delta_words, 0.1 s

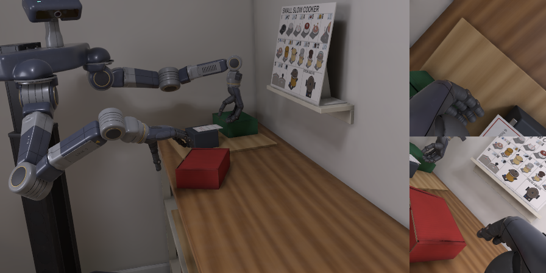R -125 405 1227, 34 91 26, 72 -42 56, 96, tips 15 -12 123, 21 101 126, 4 106 125, -12 107 122, -28 104 102. L 58 432 1787, -68 73 -9, -72 -68 -8, 31, tips 15 -24 124, 21 -70 125, 4 -70 125, -13 -71 122, -28 -73 109. Base. Camera 1421, -2 28 96, 100 6 0

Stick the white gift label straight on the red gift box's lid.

R right 1 tipaway 0t500501500i500504499m500499500r500499501l500500500 L left 8 down 22 near 4 tipleft 5 open 1t500500500i500500500m500499500r500499500l500500500 B500500500
